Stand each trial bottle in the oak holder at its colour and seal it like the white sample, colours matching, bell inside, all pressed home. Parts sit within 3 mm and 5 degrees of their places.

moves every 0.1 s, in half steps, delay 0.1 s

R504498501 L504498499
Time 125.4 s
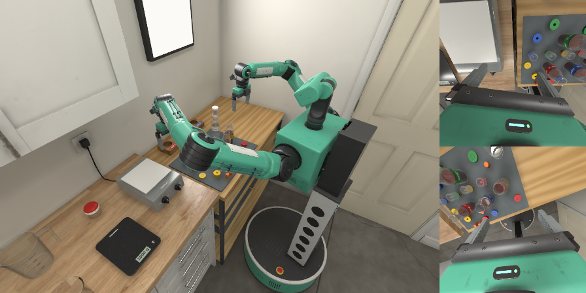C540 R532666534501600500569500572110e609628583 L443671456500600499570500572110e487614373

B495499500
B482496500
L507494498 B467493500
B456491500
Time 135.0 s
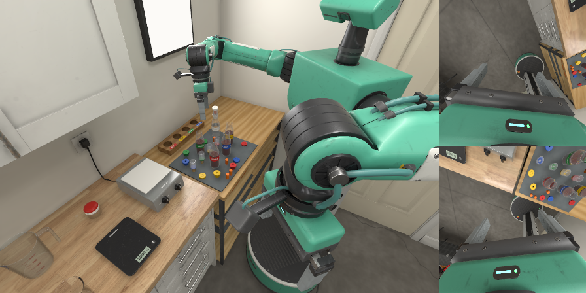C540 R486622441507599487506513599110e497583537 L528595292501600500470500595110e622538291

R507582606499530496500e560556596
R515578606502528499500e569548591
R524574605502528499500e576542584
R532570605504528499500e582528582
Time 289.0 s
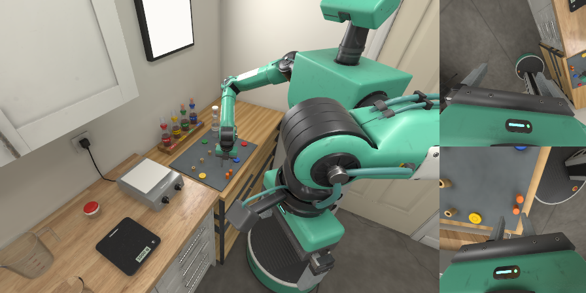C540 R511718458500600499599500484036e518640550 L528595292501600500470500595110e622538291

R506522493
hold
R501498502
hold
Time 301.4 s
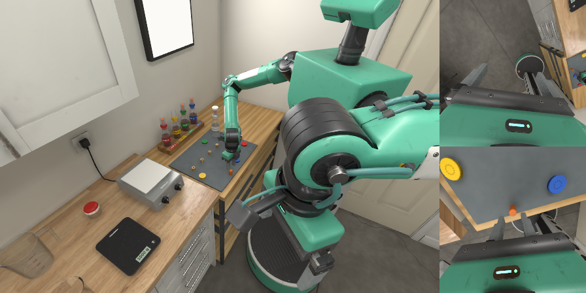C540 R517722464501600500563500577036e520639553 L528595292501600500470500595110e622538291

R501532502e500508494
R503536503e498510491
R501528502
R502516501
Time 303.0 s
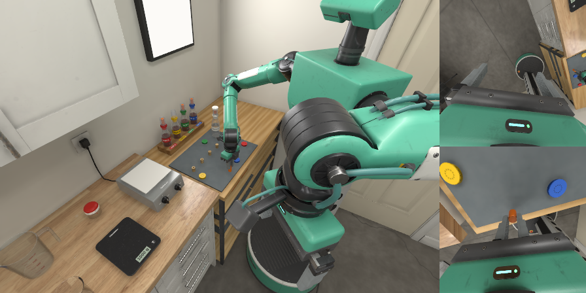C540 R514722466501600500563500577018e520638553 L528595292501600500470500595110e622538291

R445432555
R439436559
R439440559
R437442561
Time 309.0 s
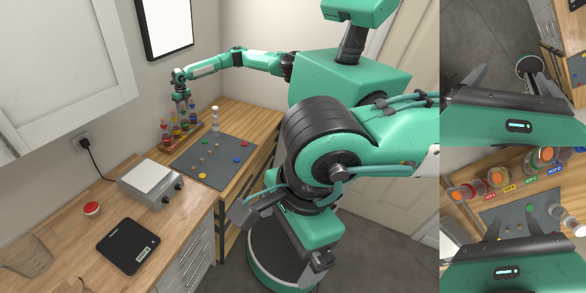C540 R447675536500600500564500577056e530605575 L528595292501600500470500595110e622538291

R589538451
R591538451
R591538451
R589540453
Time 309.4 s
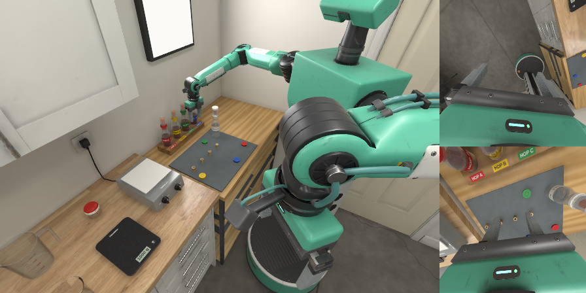C540 R466684525500600500564500577056e537604580 L528595292501600500470500595110e622538291

R586542454501498498500
R584544454
R586546454
R586546454
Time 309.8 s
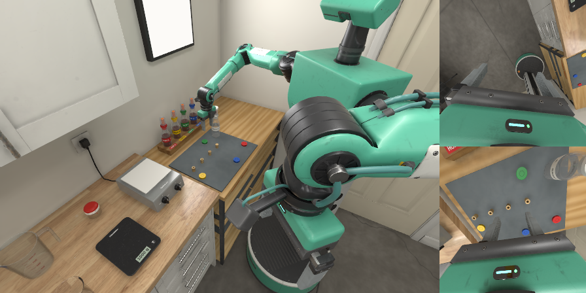C540 R485693516501600500563499577056e540604582 L528595292501600500470500595110e622538291

R584548454e490512493
R584548454e486518490
R582550455
R583554457
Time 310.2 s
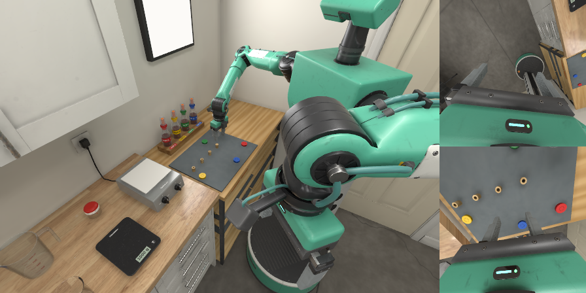C540 R503704506501600500563499577056e540607581 L528595292501600500470500595110e622538291

R579556458
R578560460
R571564464
R561564468
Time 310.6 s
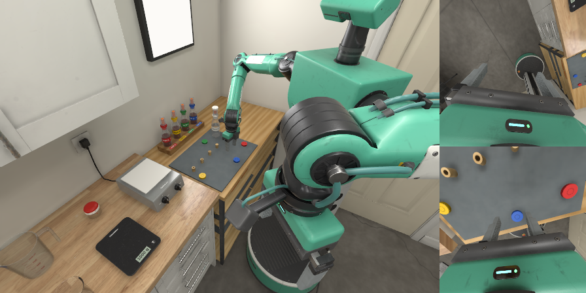C540 R520717497501600500563499577056e537616577 L528595292501600500470500595110e621538291

R540552478
R522540490
R509522498
hold
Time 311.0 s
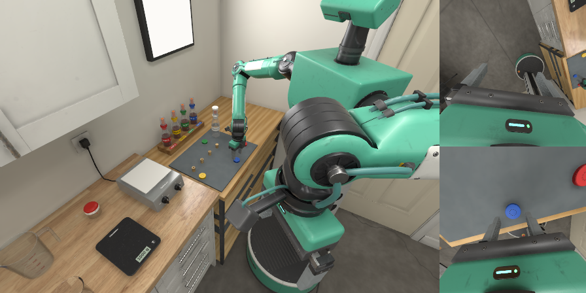C540 R527728492501600500563499577056e535626573 L528595292501600500470500595110e621538291

hold
hold
hold
hold
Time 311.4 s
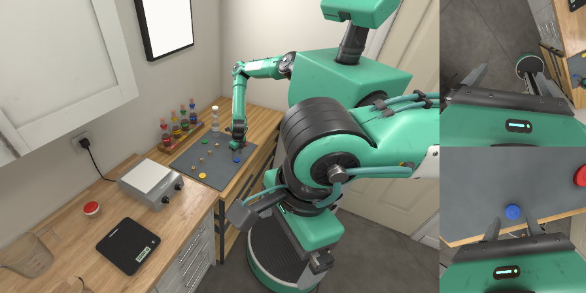C540 R527728493501600500563499577056e535626573 L528595292501600500470500595110e621538291

hold
R501500502
hold
hold
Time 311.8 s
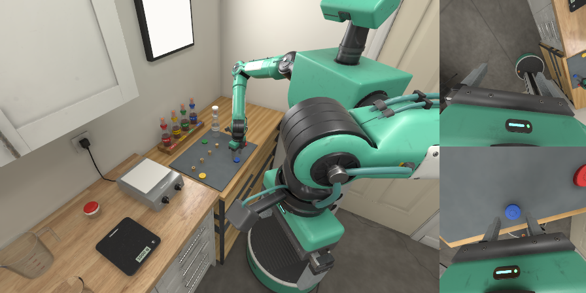C540 R527728493501600500563499577056e535626573 L528595292501600500470500595110e621538291

hold
R502518501
R502536501
R502540501
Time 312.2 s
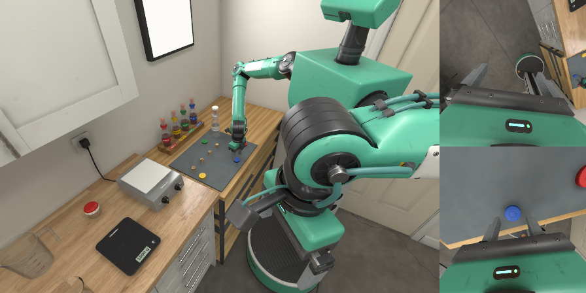C540 R527732493501600500563499577056e535628572 L528595292501600500470500595110e621538291

R501534502
R502518501
hold
hold
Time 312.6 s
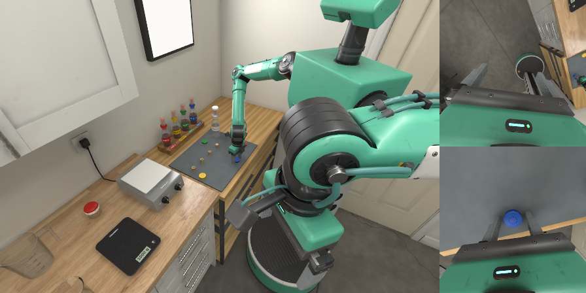C540 R527737493501600500563499577056e535631570 L528595292501600500470500595110e621538291

hold
hold
R501498502499500502460
R501498502499500502460
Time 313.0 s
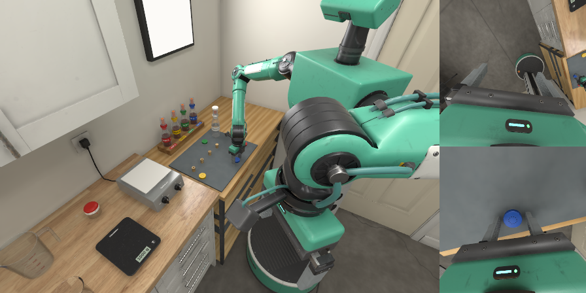C540 R527737493501600500563500577056e535631570 L528595292501600500470500595110e621538291

R502500501500500500460
R502500501500500500490
R499488502500500500490
R497468503500500500490
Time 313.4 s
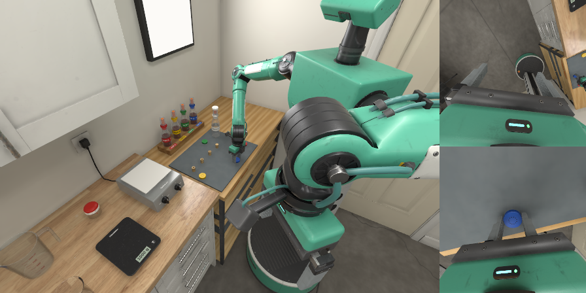C540 R527737493500600500563500577040e535630571 L528595292501600500470500595110e621538291

R482446511
R461432526
R443428538
R435432546
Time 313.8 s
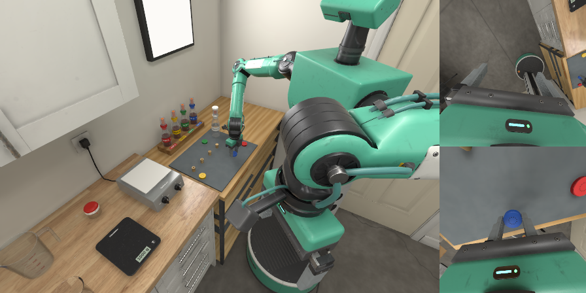C540 R521725497500600500563500577040e536623574 L528595292501600500470500595110e621538291

R431436553
R431438557
R433440560
R434442562
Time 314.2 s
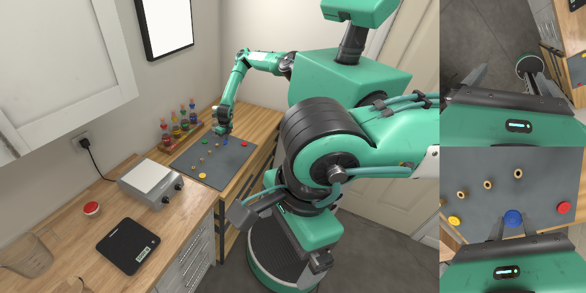C540 R505711508500600500563500577040e540610580 L528595292501600500470500595110e621538291

R436444565
R435446567
R436446569
R440446572
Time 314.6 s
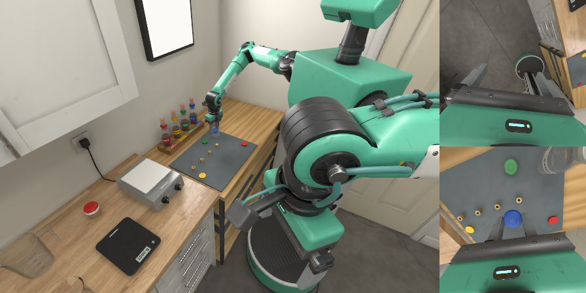C540 R490699522500600500563500577040e545602584 L528595292501600500470500595110e621538291

R442448573
R443448575
R444450578
R446450580
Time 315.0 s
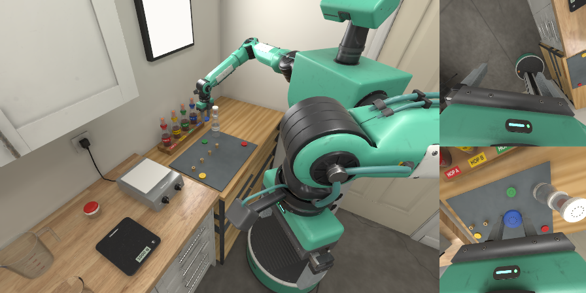C540 R477688539501600499563500577040e549597586 L528595292501600500470500595110e621538291

R449454581
R451456584
R453456584
R454458587
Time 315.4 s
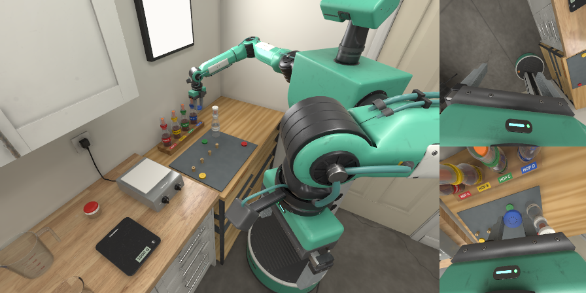C540 R465678557501600499563500577040e550595587 L528595292501600500470500595110e621538291

R457460590
R459462592
R463472591
R469482591
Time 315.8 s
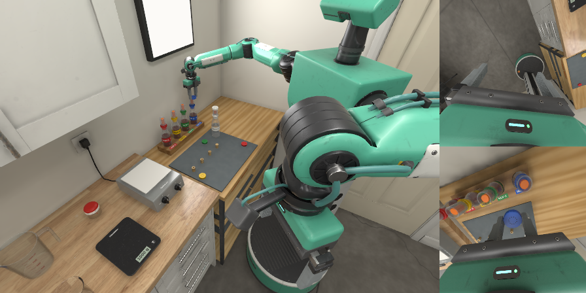C540 R455670577500600499563500577040e547596585 L528595292501600500470500595110e622538291

R478498575e472510488
R488514549e478508489
R495518524e481506493
R500508506e491506495
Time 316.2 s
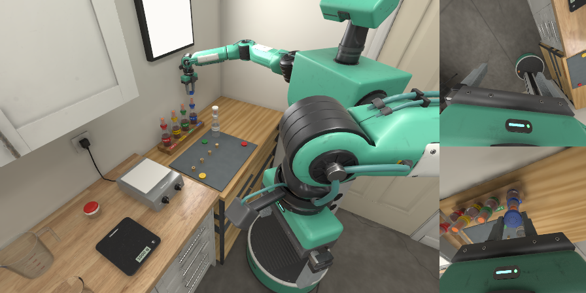C540 R450671591501600499563500577040e542598583 L528595292501600500470501595110e622538291

hold
hold
hold
hold
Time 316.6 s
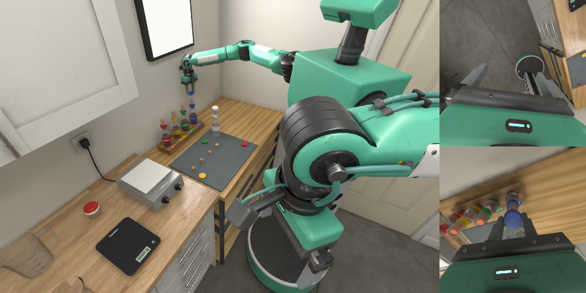C540 R450672591500600500563500577040e542599583 L528595292501600500470500595110e622538291

hold
R503498497
hold
hold
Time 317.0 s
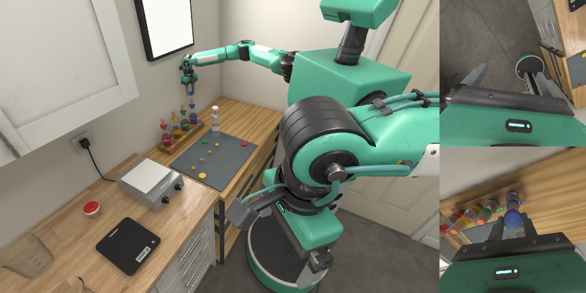C540 R450672591500600500563500577040e542599583 L528595292501600500470500595110e622538291

hold
R504512499
R502528501
R502532501
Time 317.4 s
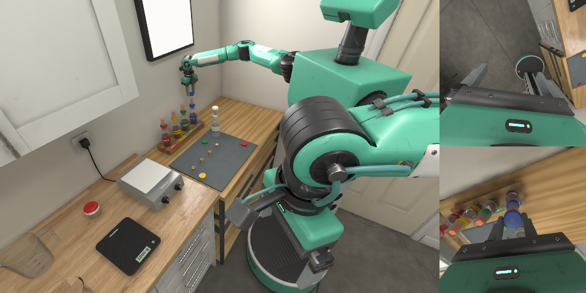C540 R450674591500600500563500577040e542599583 L528595292501600500470500595110e622538291

R502526499
R503522497
R502518499
R504518499
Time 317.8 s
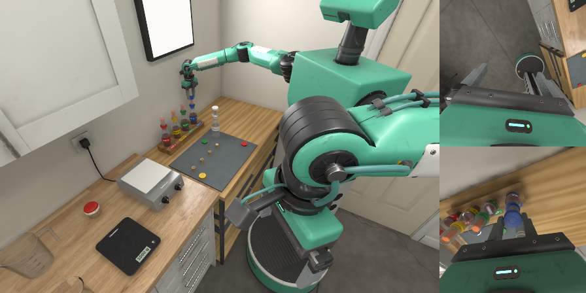C540 R450680591500600500563500577040e540601582 L528595292501600500470500595110e622538291

R504518499
R502518501
hold
R502508501
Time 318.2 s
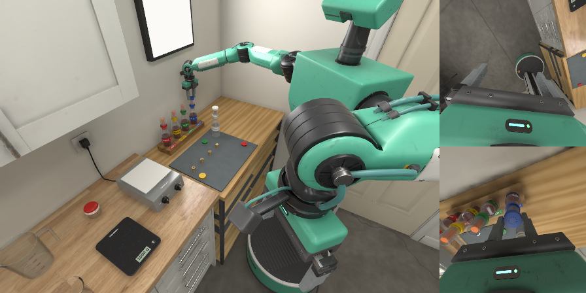C540 R450681591499600500563500577040e540601582 L528595291501600500470500595110e621538291

R502496501
R502486501
R504476501
hold
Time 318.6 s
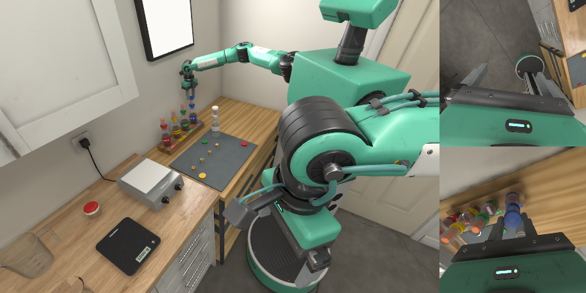C540 R450680591500600500563500577040e540601582 L527595293501600500470501595110e621538291

R506484495
hold
hold
R502492499
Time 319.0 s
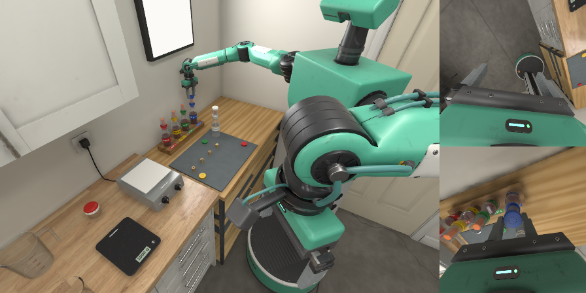C540 R450678591500600500563500577040e541600582 L528595292501600500470500595110e622538291

hold
hold
hold
R502504499
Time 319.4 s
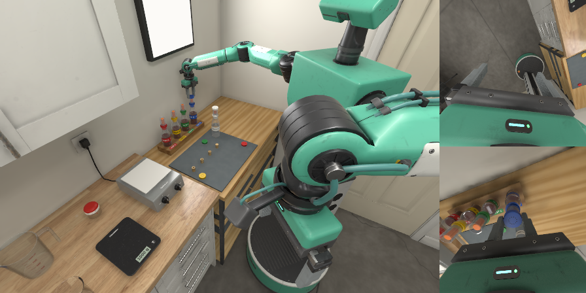C540 R450678591500600500563500577040e541600582 L528595292501600500470501595110e622538291

R501512498
R501510498
R502502499
R504498499
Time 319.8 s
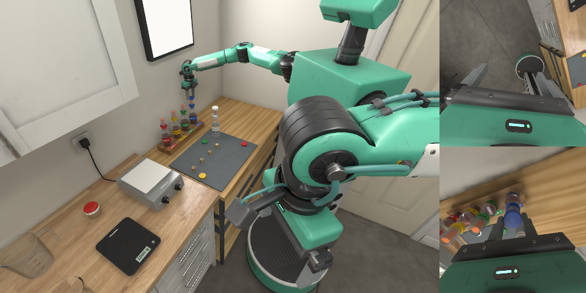C540 R450681591500600500563500577040e540601582 L528595292501600500470501595110e622538291

hold
hold
hold
R504498499500500500516
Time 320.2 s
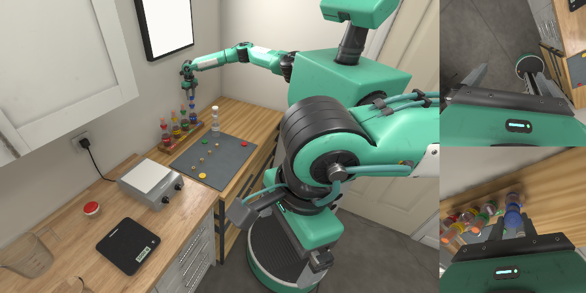C540 R450681591500600500563500577040e540601582 L528595292501600500470500595110e622538291

hold
hold
R502498499
R502494499
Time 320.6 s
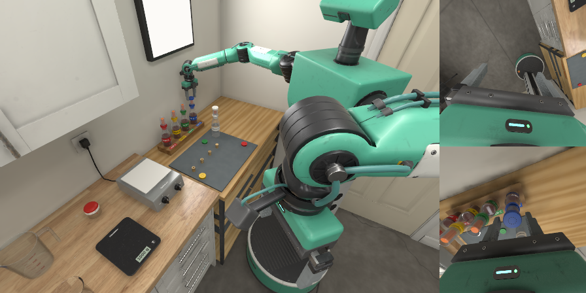C540 R450681591500600500563500577056e540601582 L528595292501600500470500595110e622538291

R503476497
R507460492
R518470466
R531492436
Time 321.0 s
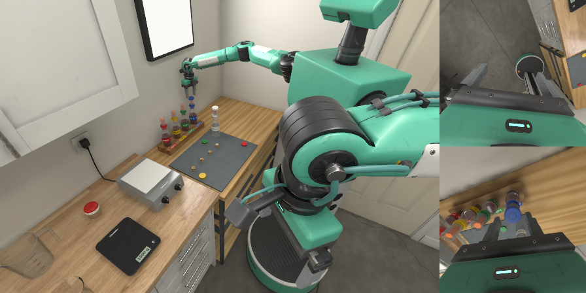C540 R451676590500600500563500577056e542600583 L528595292501600500470501595110e622538291

R539520422
R540544420
R537560421
R534566425
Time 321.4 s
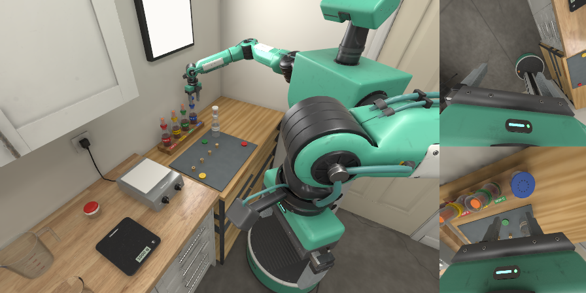C540 R459682573500600500563500577056e547598585 L528595292501600500470500595110e622538291

R533568428
R535568429498500499500
R535570431
R533574435
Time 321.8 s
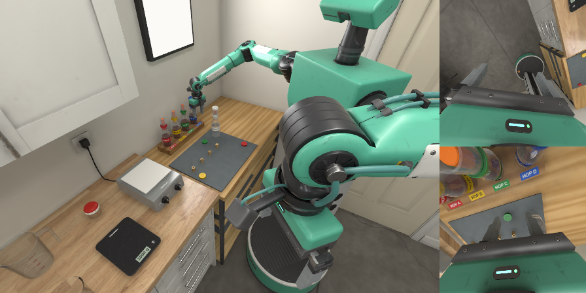C540 R467700556500600500563500577056e545601584 L528595292501600500470500595110e621538291

R530578438
R527578441e470532481
R525580449
R520576460
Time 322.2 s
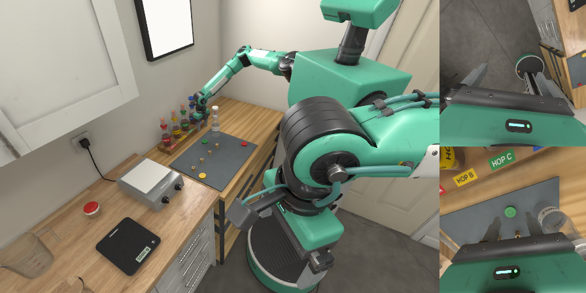C540 R472718543500600499563500577056e539608580 L528595292501600500470500595110e621538291

R515562475
R508544488
R505520497
R502504499500500500500
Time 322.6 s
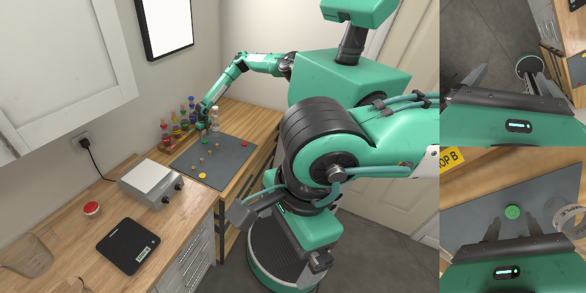C540 R474728540501600499563500577056e536614578 L528595292501600500470500595110e622538291

hold
hold
hold
hold
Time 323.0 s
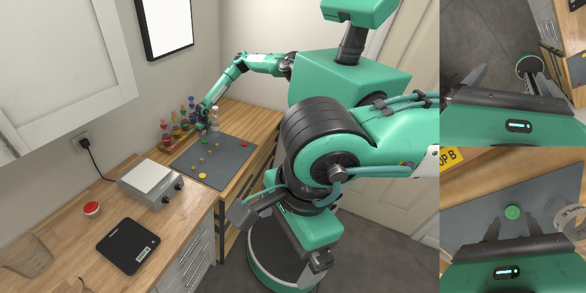C540 R474728539501600499564500577056e536614577 L528595292501600500470500595110e622538291

R502518501
R502538499
R502542499
R502534499
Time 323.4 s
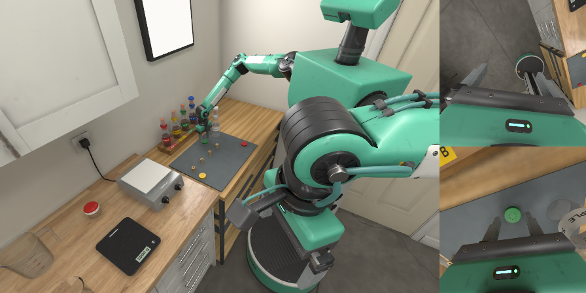C540 R474734539501600499563500577056e535616576 L528595292501600500470500595110e622538291

R502518501
hold
hold
hold
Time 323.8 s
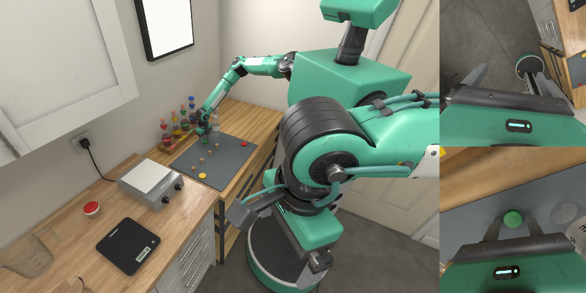C540 R474737539501600499563500577056e534619575 L528595292501600500470500595110e622538291

R502498501500500500460
R502498501500500500460
R502498501500500500460
R502498501500500500490
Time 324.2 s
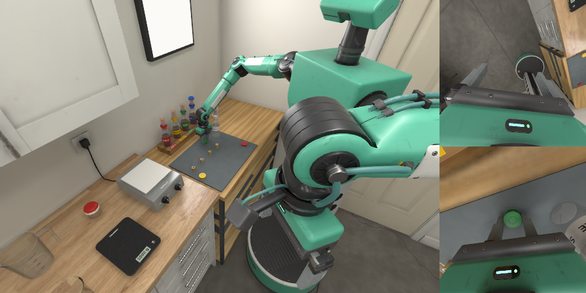C540 R474737539501600499563500577040e534619575 L528595292501600500470500595110e622538291

R502494501500500500490
R500478500500500500490
R498456501
R489430509
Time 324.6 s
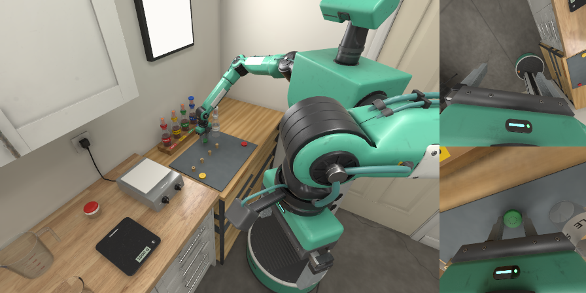C540 R474734540501600499563500577040e534618575 L528595292501600500470500595110e622538291

R480412519
R474406524
R467406528
R463408533
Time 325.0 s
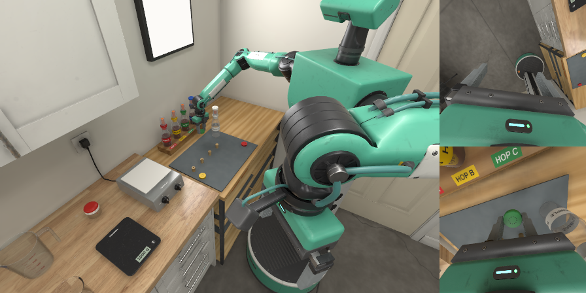C540 R469716544501600499563500577040e538610579 L528595292501600500470500595110e622538291

R460410536
R458412536
R458412538
R455414539502500501500
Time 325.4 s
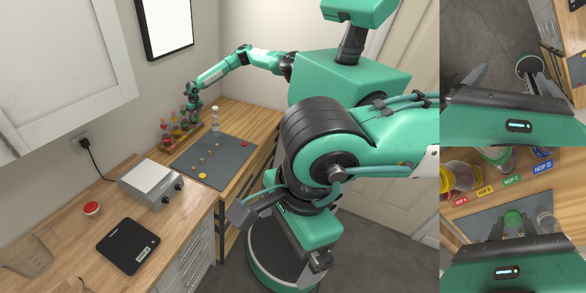C540 R459696552501600499563500577040e540604581 L528595292501600500470500595110e622538291

R453414541
R451418540e480488490
R450422542e471490485
R448430543e468502480
